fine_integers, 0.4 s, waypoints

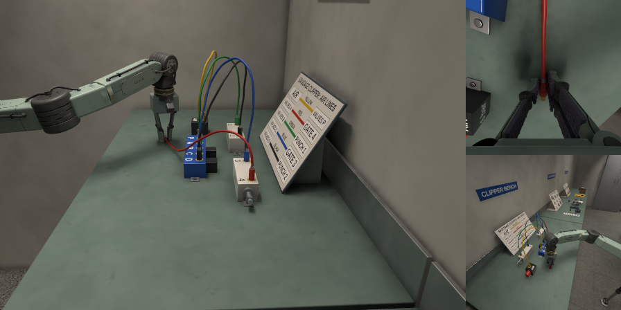R 809 155 20, -3 8 -100, -95 -33 0, 14. Base. Camera 934 -1074 452, 8 92 -38, 100 -8 2
80870,15469,2032,-25158,17939,1101,1420,0,0,0

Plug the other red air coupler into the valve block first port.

80869,15434,7034,-25156,17939,1101,41,8,5,0
